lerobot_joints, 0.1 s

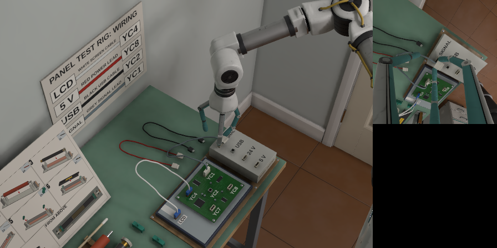R joints 109 51 -123 94 -78 69 45, 529 -248 88, 0 3 -100, -99 14 1, 47, tips 0 -51 199, 18 7 201, -18 9 202. Torso joints 390. Base. Camera 142 731 1437, 29 -56 -78, -89 -46 0
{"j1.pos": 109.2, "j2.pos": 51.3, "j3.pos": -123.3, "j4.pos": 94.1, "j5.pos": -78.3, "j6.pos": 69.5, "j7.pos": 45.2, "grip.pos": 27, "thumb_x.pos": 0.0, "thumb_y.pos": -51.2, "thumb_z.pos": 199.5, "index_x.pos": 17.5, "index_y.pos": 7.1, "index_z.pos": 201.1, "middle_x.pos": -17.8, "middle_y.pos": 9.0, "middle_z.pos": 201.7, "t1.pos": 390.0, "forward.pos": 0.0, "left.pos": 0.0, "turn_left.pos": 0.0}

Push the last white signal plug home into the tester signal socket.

{"j1.pos": 109.8, "j2.pos": 49.8, "j3.pos": -124.0, "j4.pos": 94.0, "j5.pos": -79.3, "j6.pos": 70.4, "j7.pos": 49.2, "grip.pos": 19, "thumb_x.pos": 0.0, "thumb_y.pos": -51.6, "thumb_z.pos": 199.7, "index_x.pos": 10.1, "index_y.pos": 6.7, "index_z.pos": 199.8, "middle_x.pos": -10.2, "middle_y.pos": 7.6, "middle_z.pos": 200.0, "t1.pos": 390.0, "forward.pos": 0.0, "left.pos": 0.0, "turn_left.pos": 0.0}
